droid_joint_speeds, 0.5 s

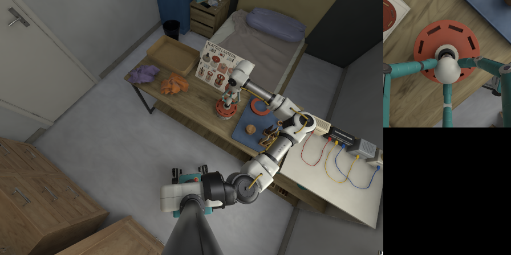R joints 98 57 -92 103 93 -92 -107, 589 -328 963, 0 0 -100, -89 45 0, 38, tips 0 -25 198, 22 13 199, -22 13 199. Torso joints 333. Base. Camera 76 -14 1832, 36 -3 -93, -10 -100 0

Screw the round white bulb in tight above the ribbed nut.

[-0.04, 0.00, -0.01, 0.00, -0.03, 0.04, 0.00, 0.87, 0.000, 0.000, 0.000, 0.000, 0.000, 0.000, 0.000, 0.000, 0.000, 0.000, 0.000, 0.000, 0.000]
